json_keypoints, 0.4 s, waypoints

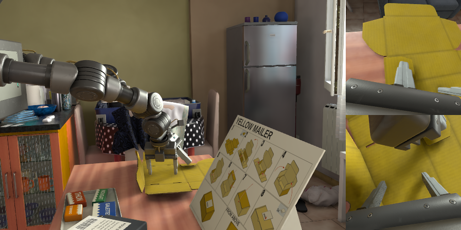R 657 -12 17, 7 37 -93, 98 -17 0, 85. L 764 69 27, 65 -19 -74, -30 -95 -2, 0. Base. Camera 600 -1280 420, 8 99 -15, 100 -9 -4
{"right": {"points": [649.3, -56.1, 128.6, 605.4, -2.6, 17.3, 709.1, -20.9, 17.5]}, "left": {"points": [687.0, 91.8, 115.8, 761.4, 59.9, 26.6, 767.4, 79.0, 27.1]}, "base": [0.0, 0.0, 0.000]}

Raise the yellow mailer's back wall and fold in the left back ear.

{"right": {"points": [648.3, -57.4, 110.4, 603.8, -5.9, -1.7, 707.8, -24.2, -1.6]}, "left": {"points": [690.8, 108.9, 167.9, 764.3, 81.9, 76.4, 769.2, 101.4, 76.9]}}
